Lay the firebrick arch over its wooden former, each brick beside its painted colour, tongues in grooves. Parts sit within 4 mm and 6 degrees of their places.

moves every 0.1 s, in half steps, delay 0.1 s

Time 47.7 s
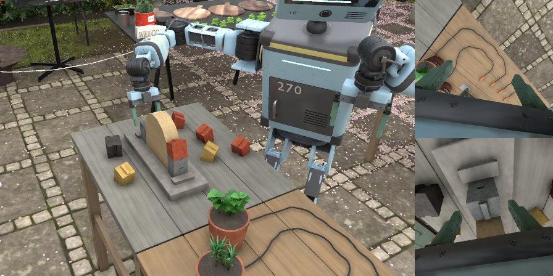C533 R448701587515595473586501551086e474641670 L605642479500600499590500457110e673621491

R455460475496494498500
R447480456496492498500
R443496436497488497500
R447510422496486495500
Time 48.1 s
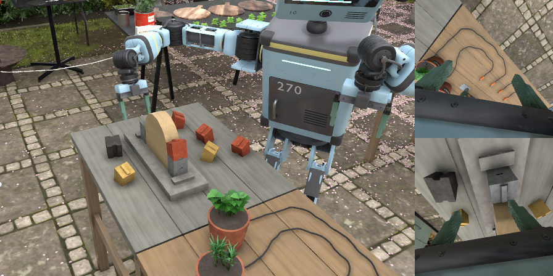C533 R437695578519594471582501557086e468639658 L605642479500600499590499457110e673621491

R456520417495486497500e468490401
R467528415495486497500
R478528409495486497500
R492536410496486495500
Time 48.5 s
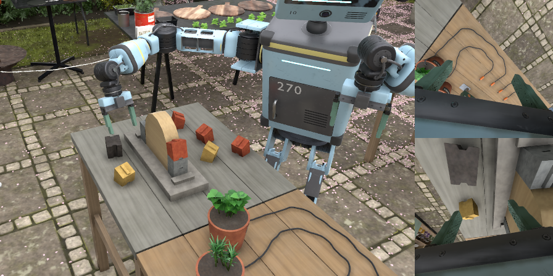C533 R429700559526592470575500566086e462638635 L605642479500600499590499456110e673621491

R503540411495486497500
R511540414496488498500
R517536418497490497500
R517530428497492497500
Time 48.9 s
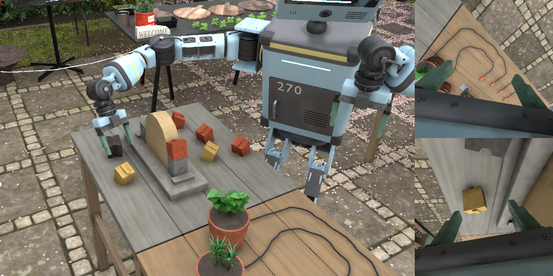C533 R431709539532590471568500573086e463643612 L605642479500600499590499456110e673621491

R514522446
R508512467
R504504486
hold
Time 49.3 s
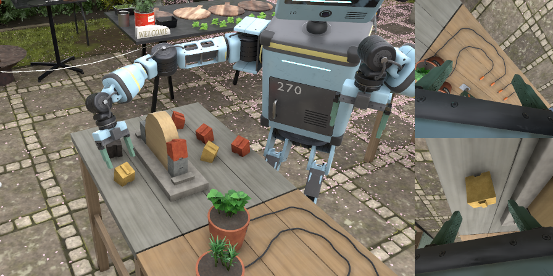C533 R434712531533590471567500574086e466646603 L605642479500600499590500456110e673621491

hold
hold
R503528497
R505556493498498501500
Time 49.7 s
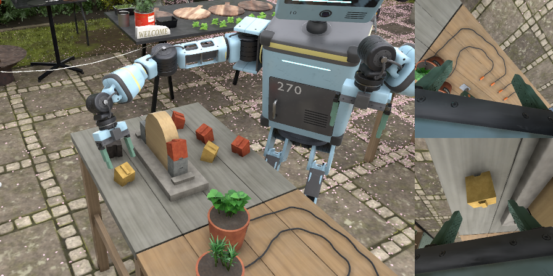C533 R434714531533590470567500574086e466647603 L605642479500600499590500456110e673621491

R506570492
R508568494498500501460
R506548495500500500460
R503522497500500500460
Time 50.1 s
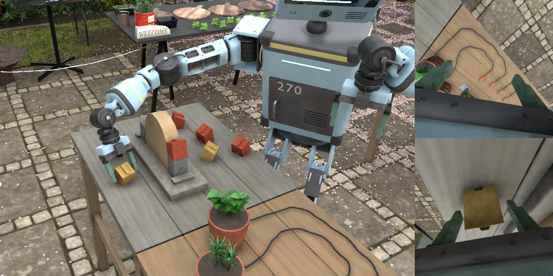C533 R435728530533590470567500575067e469655598 L605642479500600499590500457110e673621491

R502504499500500500460
R500502500500500500460
R500502500500500500490
R500502500500500500490
R500502500500500500490
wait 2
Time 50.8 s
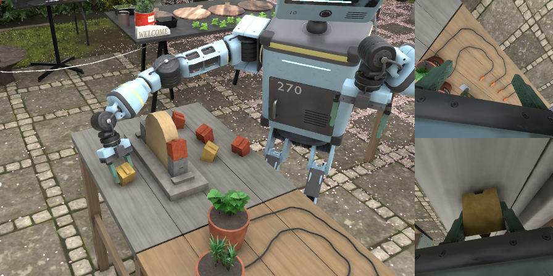C533 R435728529533590470567501574055e469655598 L605642479500600499590500457110e673621491

hold
R506480500
R511460501500498500500
R515448503500488500500
R519452507503476503500
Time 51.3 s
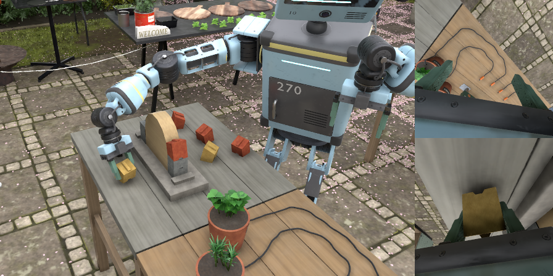C533 R438722530533590471564501577055e467651602 L605642479500600499590500457110e673621491

R521460506504468505500
R518468506503466503500
R518472506503464503500e502478487
R518472506502464506500
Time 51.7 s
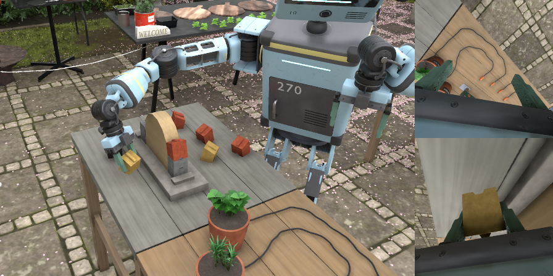C533 R442715531536592483542501591055e466646601 L605642479500600499590500457110e673621491

R517472504502464506500
R516474507502464506500
R515474506501464504500
R515476506501464504500
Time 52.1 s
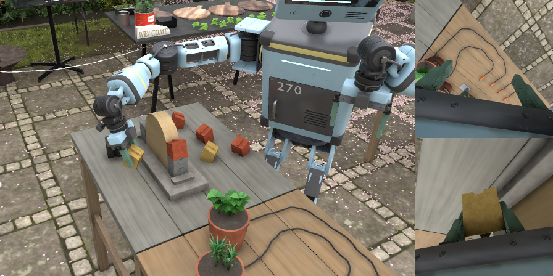C533 R445709533535593494515501599055e467642600 L605642479500600499590500456110e673621491

R515476506501462504500
R515476506501462504500
R514476504500464506500
R515476503500464506500
